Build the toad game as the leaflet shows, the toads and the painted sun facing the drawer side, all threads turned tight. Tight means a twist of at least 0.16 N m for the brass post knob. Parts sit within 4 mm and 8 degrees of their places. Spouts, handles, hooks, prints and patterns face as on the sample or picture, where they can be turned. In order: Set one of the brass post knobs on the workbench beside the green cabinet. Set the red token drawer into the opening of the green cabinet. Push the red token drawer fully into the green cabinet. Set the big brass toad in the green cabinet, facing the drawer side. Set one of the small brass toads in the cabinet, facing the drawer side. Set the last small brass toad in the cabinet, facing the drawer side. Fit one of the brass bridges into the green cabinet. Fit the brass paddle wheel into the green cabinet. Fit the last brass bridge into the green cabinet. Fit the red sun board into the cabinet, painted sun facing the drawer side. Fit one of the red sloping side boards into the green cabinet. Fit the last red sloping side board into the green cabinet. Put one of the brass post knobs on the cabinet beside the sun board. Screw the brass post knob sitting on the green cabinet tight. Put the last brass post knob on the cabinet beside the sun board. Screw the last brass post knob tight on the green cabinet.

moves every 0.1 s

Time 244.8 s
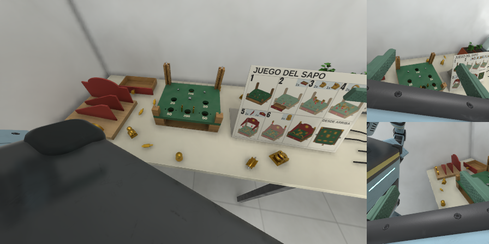C552 R562532274404507528528501596110e608593218 L464493322556529577581499441110e364512275

R500500500500500500460
R497503501500500499460
R493509503499501497460
R485519505498502494465
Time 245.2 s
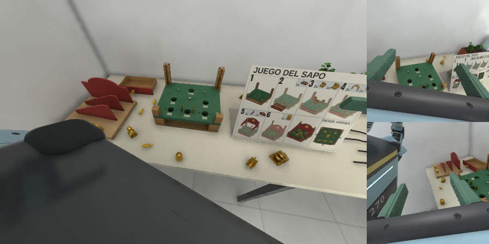C552 R559535275405511529529501596069e608593217 L464493322556529577581499441110e364512275

R478529508497502491500
R472536511496503489500
R469540513496503488500
R467542513496503487500
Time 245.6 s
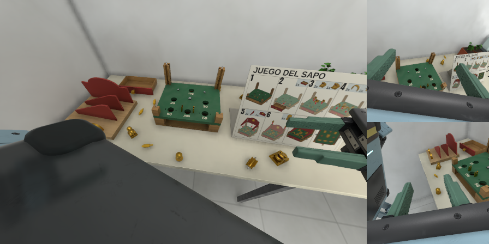C552 R547551280409528531533501594056e606596216 L464493322556529577581499441110e364512275

R467542512496503486500
R467542512495504486500e491506507
R468542512495504487500
R468542512495503487500
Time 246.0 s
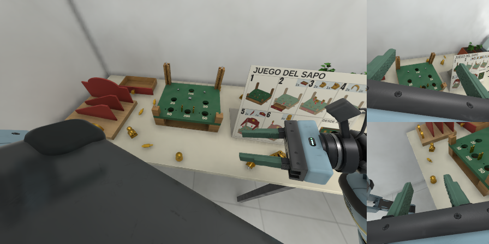C552 R532570285418548533538501593056e602598219 L464493322556529577581499441110e364512275

R468541512495503487500
R468541512495504487500
R469542512495504487500
R469541512494503487500
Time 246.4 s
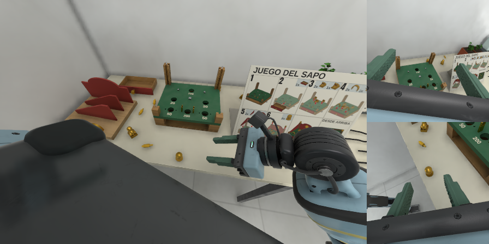C552 R519588290431565532542500591056e596600226 L464493322556529577581499441110e364512275

R469541511494503487500e475505521
R469540511494504488500
R470540511495504488500
R474535510496503490500
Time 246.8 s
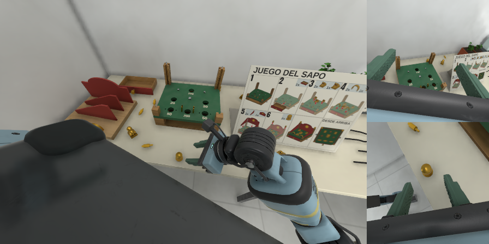C552 R505605295446579529547500588056e585602234 L464493322556529577581499441110e364512275

R479529508497502494500
R486521506498501497500
R492512503
R497505502500500499500
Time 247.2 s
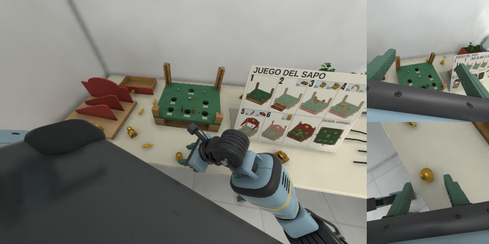C552 R500613297449582527548500588056e579603237 L464493322556529577581499441110e364512275

hold
hold
R500500500
R498503500
R495507501
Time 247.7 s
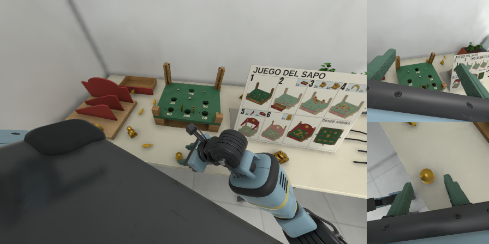C552 R499614298450582527548500588056e579603237 L464493322556529577581499441110e364512275

R491512503
R489515504500500501500
R489516505
R491514504
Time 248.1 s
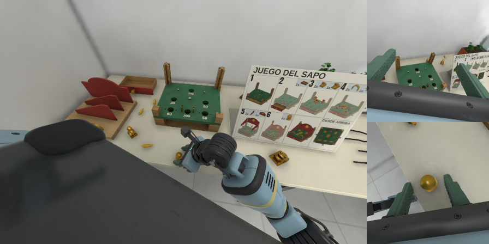C552 R495620299449582527548500588056e576605237 L464493322556529577581499441110e364512275

R495509503
R497504502
R499502501
hold
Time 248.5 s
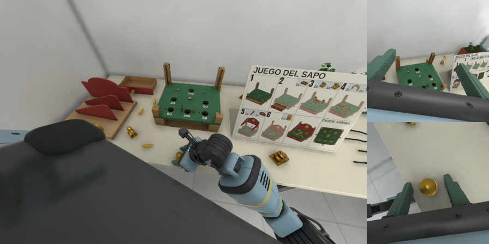C552 R493622300449582527548500588056e574606237 L464493322556529577581499441110e364512275

hold
R500500500499500500460
R500500500499500500460
R500499500500500500460
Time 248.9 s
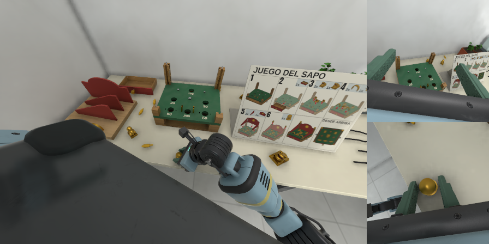C552 R493622300449582527548501588030e574605237 L464493322556529577581499441110e364512275

R500500500501500500463
R500500500
hold
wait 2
R500497500
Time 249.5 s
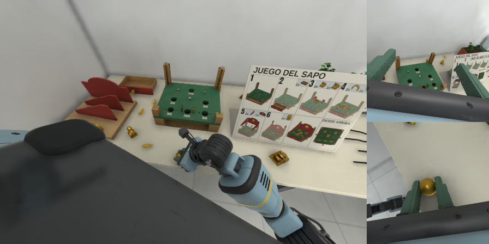C552 R494622300449582527548500588025e574606237 L464493322556529577581499441110e364512275

R500493500
R502488501
R506485502
R515486506500502500500
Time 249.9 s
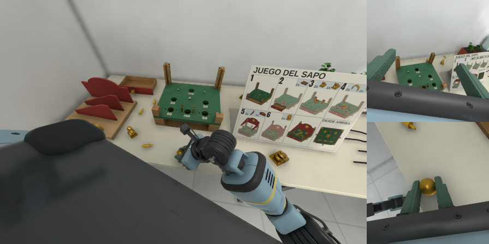C552 R495618300449582527548500588025e575604238 L464493322556529577581499441110e364512275

R524489510500503500500
R534493513500504500500e516496495
R543496516500505500500e519496492
R547499517500505500500
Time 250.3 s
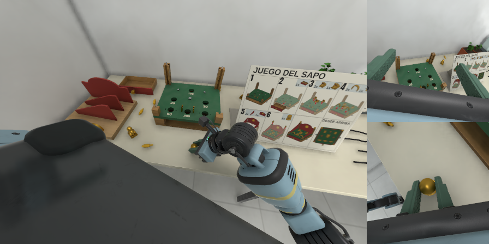C552 R511614307451582531554500584025e582602237 L464493322556529577581499441110e364512275

R547499518500505500500
R547499519500505500500
R546500518500505500500
R541503516500505500500
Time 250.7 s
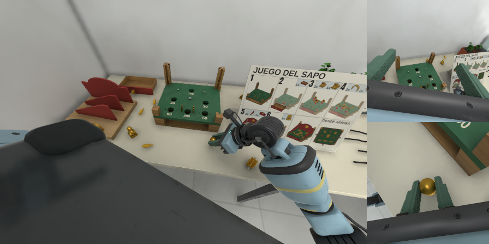C552 R531615314453582534560501580025e591598234 L464493322556529577581499441110e364512275

R534506513501504500500
R523510509501503500500
R513513505500502500500
R505511502
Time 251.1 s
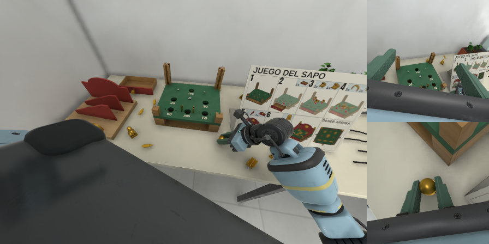C552 R540619318455581536563500578025e594598231 L464493322556529577581499441110e364512275

R501507500
hold
hold
hold
R500501500
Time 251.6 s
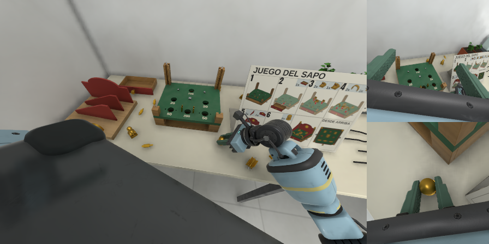C552 R540620318455581536563500578025e594598230 L464493322556529577581499441110e364512275

R499502500
R499503500
R500503500
R500504500
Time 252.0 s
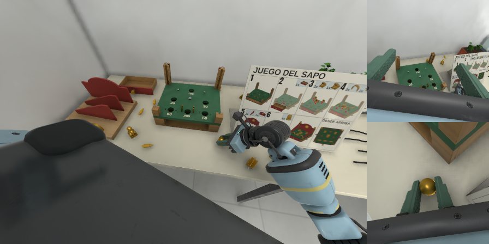C552 R540622318455581536563500578025e594599230 L464493322556529577581499441110e364512275

R500505500
R500504500
hold
hold
R500500500
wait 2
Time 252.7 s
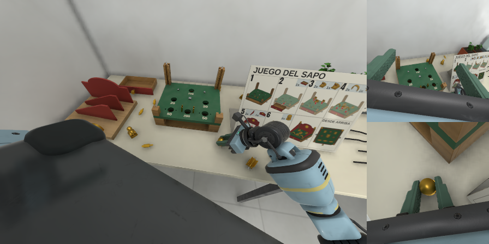C552 R540622318455581536563500578025e594599230 L464493322556529577581499441110e364512275

hold
R500500500500500500524
hold
hold
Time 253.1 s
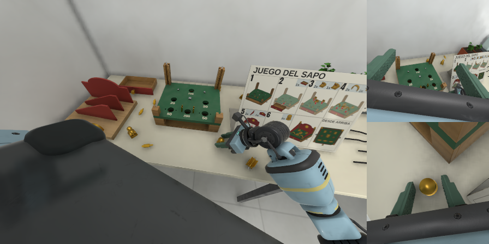C552 R540622318455581536563500578049e594599230 L464493322556529577581499441110e364512275

hold
hold
R501498500
R502496499
R504489497
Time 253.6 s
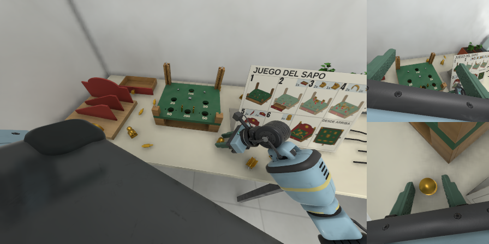C552 R540622318455581536563500578049e594599230 L464493322556529577581499441110e364512275

R505483495
R506479495
R506480495
R505485496
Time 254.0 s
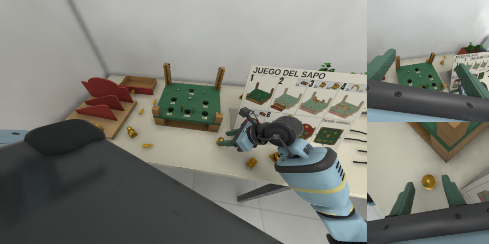C552 R543613316455581536563500578049e597596230 L464493322556529577581499441110e364512275

R503491498
R502495499
hold
R500500500
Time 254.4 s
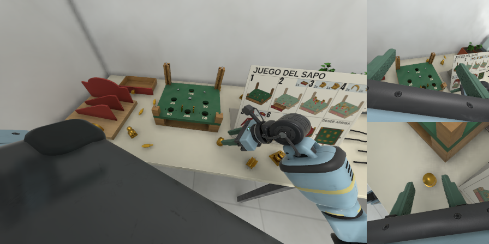C552 R544611315455581536563500578049e598595230 L464493322556529577581499441110e364512275

hold
hold
B496499492
B489496477
B480494459
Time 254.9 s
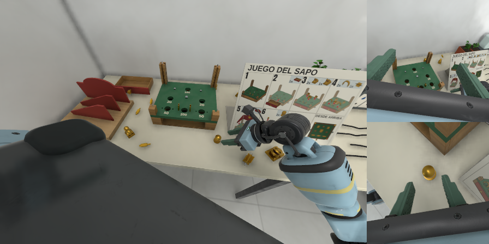C552 R544611315455582536563501578049e598595232 L464493322556530577581499441110e363512273

B473492446
B470492440
B471492443
B475493451
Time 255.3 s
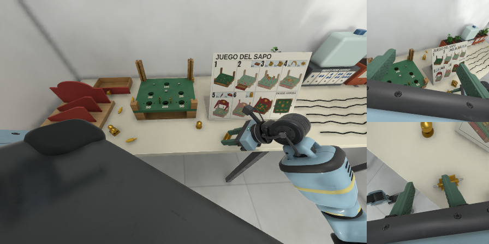C551 R544611315455581536563500578049e598595234 L464493322556529577581499441110e363512274

B483495466
B493498484
hold
hold
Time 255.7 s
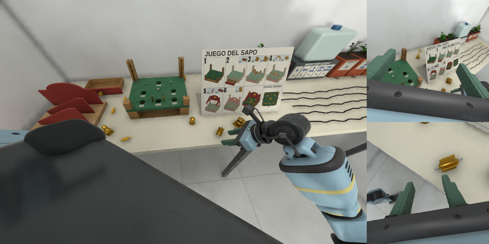C552 R544611315455581536563500578049e598595230 L464493322556529577581499441110e364512275

hold
hold
hold
hold
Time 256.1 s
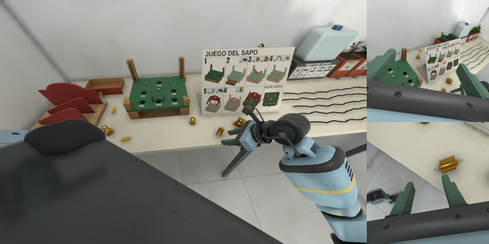C551 R544611315455581536563500578049e598595230 L464493322556529577581499441110e364512275

hold
L497505504499499500500
L494511508499498501460
L489520516497496502460
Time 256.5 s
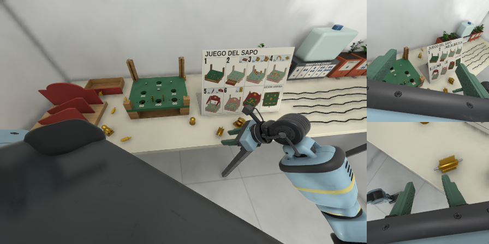C551 R544611315455581536563500578049e598595230 L462496325554531578582499443100e364514277

L484528523496495503460
L480535527495494503460
L478538529494493504460
L479539530494492504469e521565548
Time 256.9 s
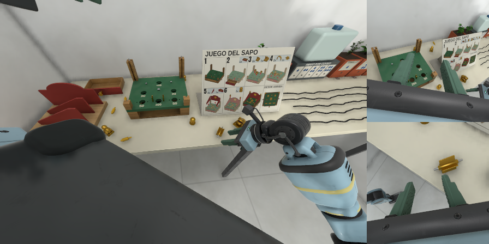C552 R544611315455581536563500578049e598595230 L453511336546540580587499451041e366533291

L478540530494492503500e527566540
L477540530494492503500e524562524
L476540530494492504500
L476539530494492503500
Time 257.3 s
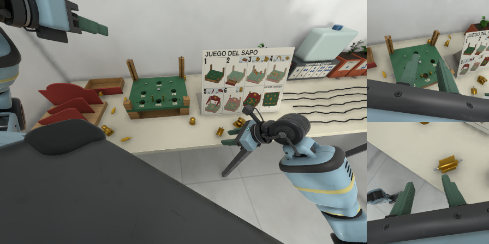C552 R544611315455581536563500578049e598595230 L444528349535548580592499460032e376560303

L476540530494492503500e504534490
L476539530494492503500e498523485
L476539529493492503500e498520486
L477539529493492502500
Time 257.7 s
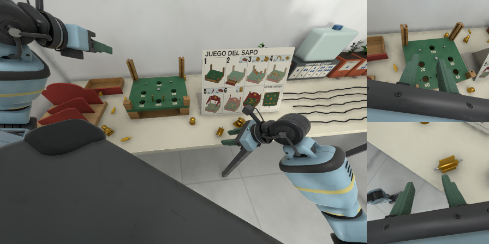C551 R544611315455581536563500578049e598595230 L434545362524557578596499471032e377573298

L478539529494492502500
L478539529494492502500
L478539529494492502500
L478538528494492501500
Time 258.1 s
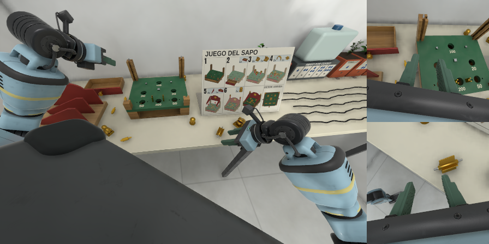C552 R544611315455581536563500578049e598595230 L424562375514565575598499482032e378579294

L478538528494493501500
L478538528494493501500
L478538528494492501500
L478538529493492501500
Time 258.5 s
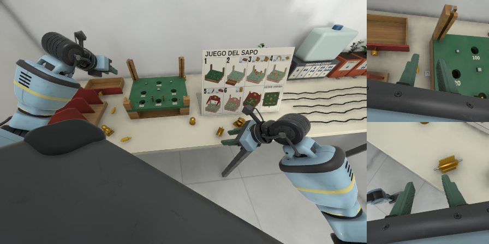C552 R544611315455581536563500578049e598595230 L415579387505572569600500494032e379581293

L479537529493493500500
L479537528494493500500e509502510
L479537528494493500500e512503512
L481537527494493500500e514502514
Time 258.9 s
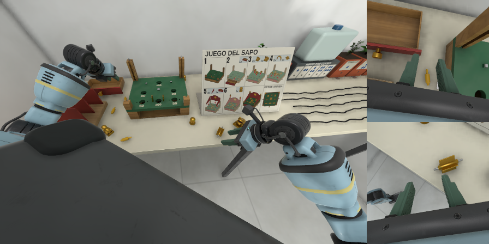C552 R544611315455581536563500578049e598595230 L405596400498579561600500504032e382581298

L483534526495494500500e515501515
L487529522497496500500
L492522517498497500500
L496513511
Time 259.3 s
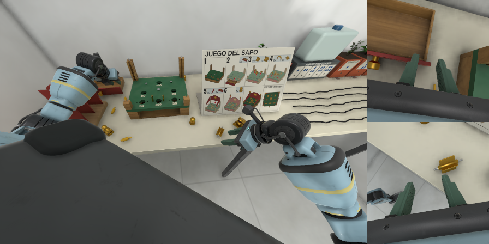C552 R544611315455582536563500578049e598595230 L400608408494582557599500510032e388582303

L499507506
hold
L500500501
hold
hold
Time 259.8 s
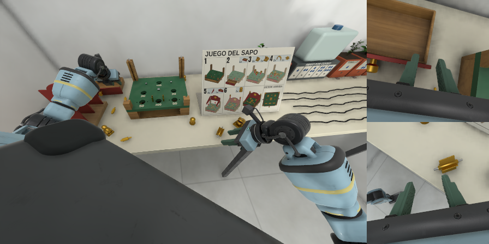C552 R544611315455581536563500578049e598595230 L400609409494582557599500510032e389582304

L499503503
L499508507500499500500
L498514513
L498519516
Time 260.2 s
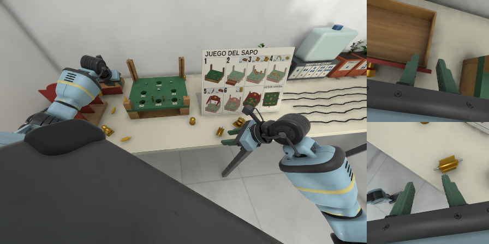C551 R544611315455581536563500578049e598595230 L399612413493582557599500511032e392582307

L498520515
L498518513500500501500
L499512509
L500507505
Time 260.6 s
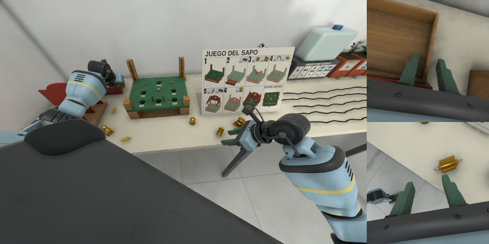C552 R544611315455581536563500578049e598595230 L399620418493582557599501511032e398582310

hold
hold
L500500500500500500468
hold
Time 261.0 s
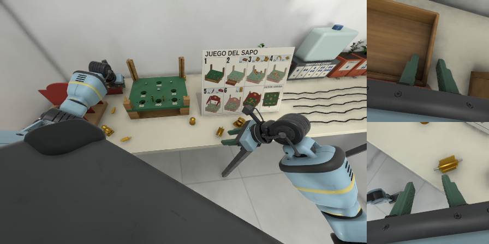C552 R544611315455581536563500578049e598595230 L398620419493582557599501511031e398582311

hold
hold
hold
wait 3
L500497500
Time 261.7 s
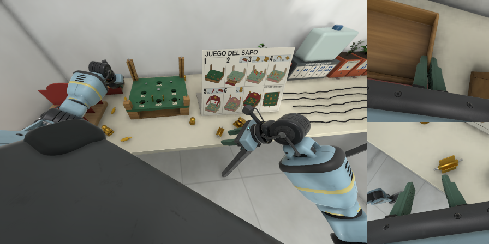C552 R544611315455581536563500578049e598595230 L398620419493582557599501511005e398582311

L500492500
L499483499
L498473498
L495463495
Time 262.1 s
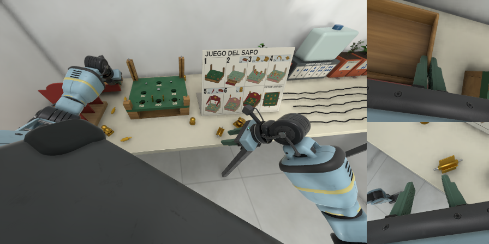C552 R544611315455581536563500578049e598595230 L398612418494582557599500511005e396580311

L494456493e490489500
L492451491
L491448490
L490446489
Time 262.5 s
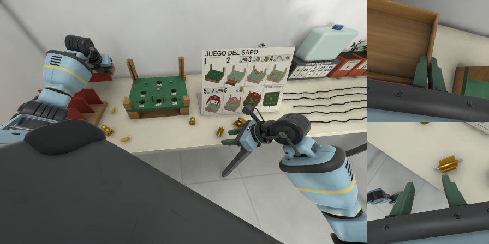C552 R544611315455581536563500578049e598595230 L394591414493582557599500512005e391574311

L492448488
L498454485
L507464481e494493498
L519477476
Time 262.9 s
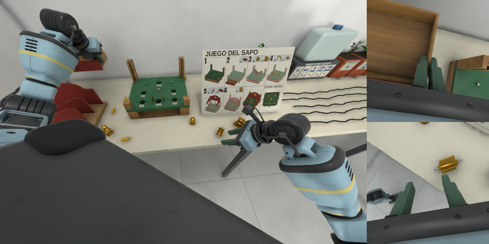C552 R544611315455581536563500578049e598595230 L396573407493582557599500512005e387568311

L530488471
L538495467e491506489
L541498466e489501489
L542500465e487494490
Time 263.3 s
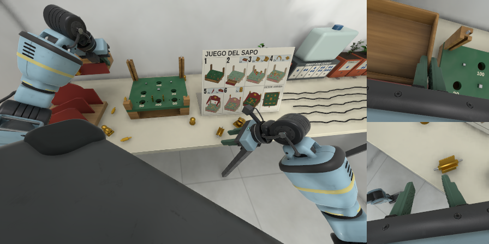C552 R544611315455581536563500578049e598595230 L412571393493582557599500512005e384569307

L543500465e488489493
L543500465e489483497
L543500465e494484501
L543500465e501487506
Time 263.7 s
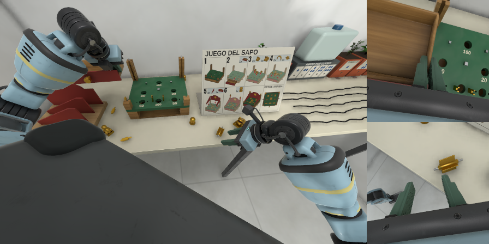C552 R544611315455581536563500578049e598595230 L430571377493582557599500512005e380564305

L544499465e505489510
L544501465e511492514
L543500465e517495518
L544499465e524496522
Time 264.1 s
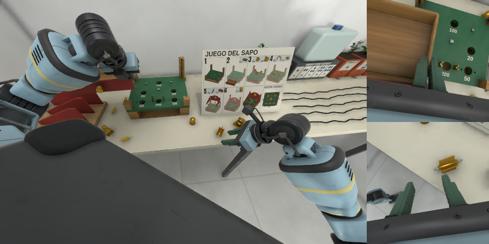C552 R544611315455582536563500578049e598595230 L448571362493582557599500512005e384560311

L543500466e527496523
L542499467e530490524
L540499469e528478523
L540499468e529468523
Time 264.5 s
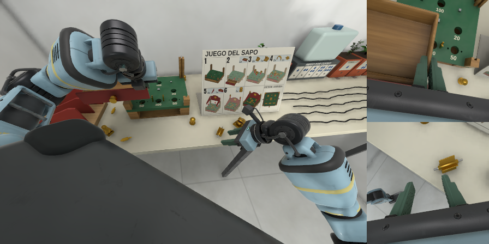C552 R544611315455581536563500578049e598595230 L466572348494582557599499512005e396555320

L541499467e534465523
L542500467500501501500e542466522
L542500467e548466519
L539507472e548472514
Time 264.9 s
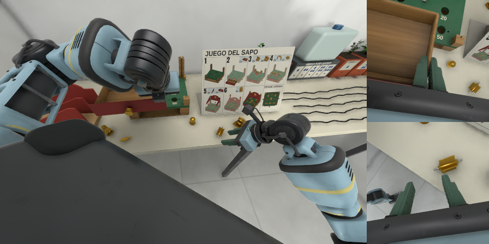C552 R544611315455581536563500578049e598595230 L483572334494582557599499512005e413541329

L533517480e541481509
L525530492e529488505
L517541503e517493503
L512547509e513496502
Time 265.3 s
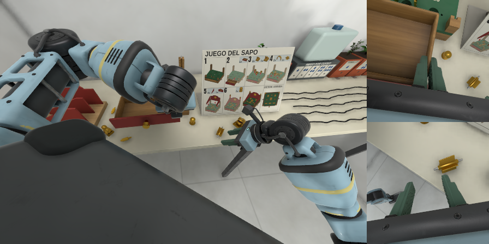C552 R544611315455581536563500578049e598595230 L492584331495582557599499511005e425535332

L510550511e515508502
L509549511e513518503
L508547510e512524502
L506539508e510521501
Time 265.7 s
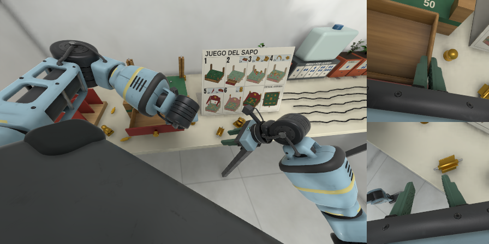C552 R544611315455581536563500578049e598595230 L496608337495582557599499511005e429542333

L503531506e508516500
L501523504e505512500
L500513502e504507500
L500504501
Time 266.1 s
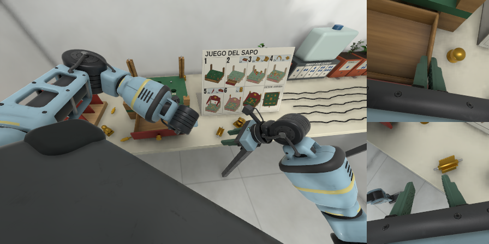C552 R544611315455582536563500578049e598595230 L497616338495582557599499511005e431547332

hold
L500499499
hold
L500499499500500502500
L499500500500500503500
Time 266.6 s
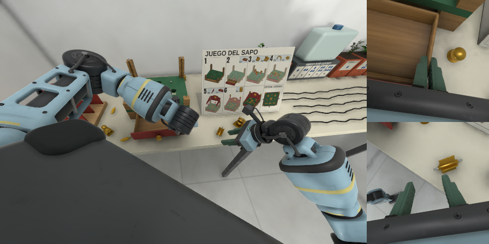C552 R544611315455581536563500578049e598595230 L497616338494582556599499511005e431547333

L497501501501499503500
L497502502501498503500
L499500504500498502500
L500499505500498502500
